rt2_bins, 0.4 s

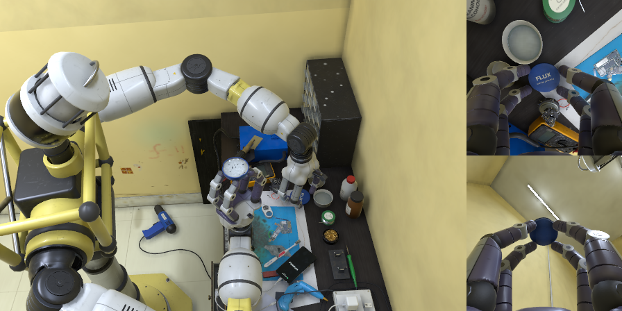R 561 -121 480, 0 0 100, -85 -53 0, 38, tips 30 -31 233, 29 33 234, -29 30 233, -29 -32 233. L 855 78 26, 4 -2 -100, -80 -60 -2, 66, tips 29 45 235, 29 -46 235, -29 -46 235, -29 46 234. Camera 437 -926 1488, 10 66 -75, 98 -21 -6

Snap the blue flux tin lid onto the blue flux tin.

0 128 128 128 128 128 128 226 128 128 128 128 128 128 128 128 128 128 128 128 128 128 128 128 128 128 200 128 118 128 128 138 128 128 138 128 128 119 128
